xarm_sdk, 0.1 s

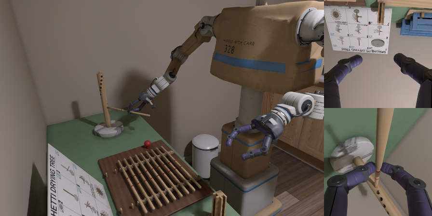R 442 -449 170, 74 -27 -61, 66 43 61, 4, tips 0 -10 146, 0 10 146. L 360 255 284, 89 -11 -44, 7 99 -11, 48, tips 0 33 146, 0 -32 147. Base. Camera 792 621 654, -42 -82 -39, -88 48 -5
right.set_servo_cartesian([441.6, -449.0, 169.9, 134.9, 29.9, 96.1])
right.set_gripper_position(28)
right.move_thumb(0.0, -10.4, 145.7)
right.move_index(0.0, 10.4, 146.1)
left.set_servo_cartesian([359.6, 254.7, 284.2, -166.1, 62.9, -171.8])
left.set_gripper_position(327)
left.move_thumb(0.0, 32.8, 145.9)
left.move_index(0.0, -32.3, 146.8)
base.move(0.0, 0.0, 0.0)

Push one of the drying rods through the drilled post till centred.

right.set_servo_cartesian([457.3, -477.2, 169.9, 135.0, 29.3, 96.7])
right.set_gripper_position(0)
right.move_thumb(0.0, 0.4, 140.7)
right.move_index(0.0, -6.6, 138.1)
left.set_servo_cartesian([359.6, 254.4, 284.3, -166.0, 63.0, -171.7])
left.set_gripper_position(326)
left.move_thumb(0.0, 32.7, 145.9)
left.move_index(0.0, -32.1, 146.8)
